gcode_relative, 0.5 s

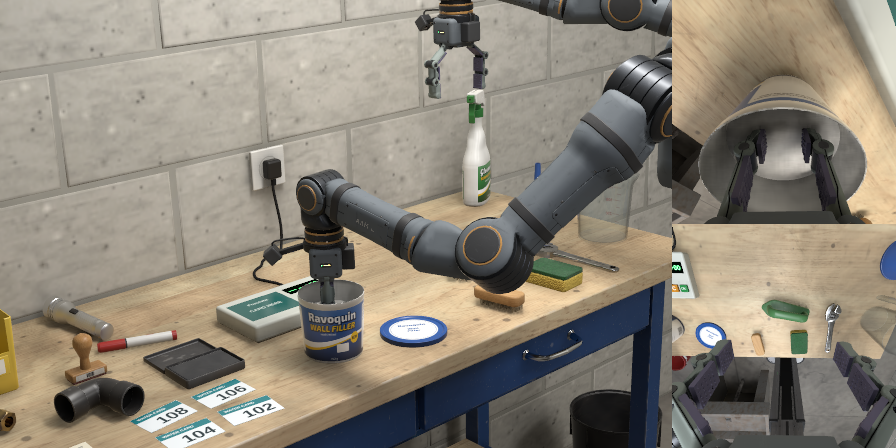R 626 34 1251, -1 0 -100, 0 -100 0, 106. L 499 465 948, 0 0 -100, 79 -61 0, 29. Camera -772 1432 1643, 75 -58 -31, -63 -78 -5

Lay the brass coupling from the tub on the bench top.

T2 G91 G1 X0.6 Y0.3 Z75.0 A2.5 B-4.4 C-0.1 S17.8
